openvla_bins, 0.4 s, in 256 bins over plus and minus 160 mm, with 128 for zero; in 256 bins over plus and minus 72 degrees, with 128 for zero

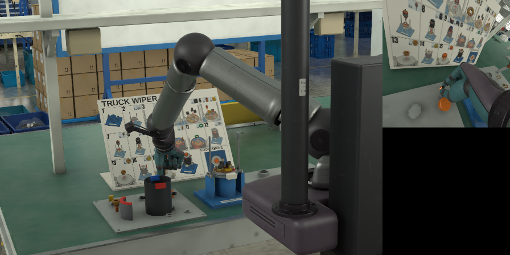R -87 152 1940, -11 94 31, 31 -26 91, 1, tips 15 32 125, 17 52 126, 6 44 63, -10 41 57, -21 41 51. Base. Camera 662, -3 -97 -24

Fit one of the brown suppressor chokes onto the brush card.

129 119 126 128 128 128 0 128 130 127 128 128 128 128 129 127 128 129 127 127 129 127 128 128 128
